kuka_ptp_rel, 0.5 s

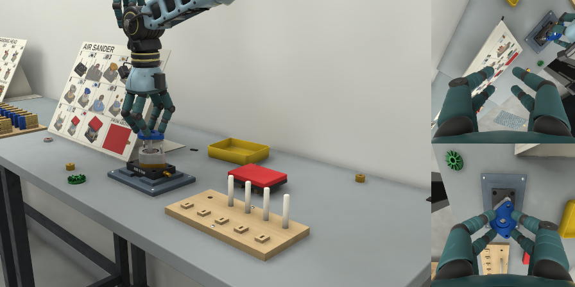R joints 73 16 -110 103 -113 70 -88, 334 1 1000, 0 1 -100, 100 4 0, 23, tips 20 -18 129, 19 21 130, -19 20 130, -19 -19 130. L joints 101 54 -100 112 -85 87 -82, 442 202 1215, 0 0 -100, -76 -65 0, 28, tips 18 22 131, 19 -22 131, -19 -22 131, -19 22 131. Torso joints 933. Base. Camera -238 -785 1258, 67 68 -29, 71 -70 -1

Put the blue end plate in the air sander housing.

R: PTP_REL {A1 -1.24, A2 -0.52, A3 -0.86, A4 -1.70, A5 -1.18, A6 -1.32, A7 -0.31}
R: GRIP(7.0)
L: GRIP(28.4)
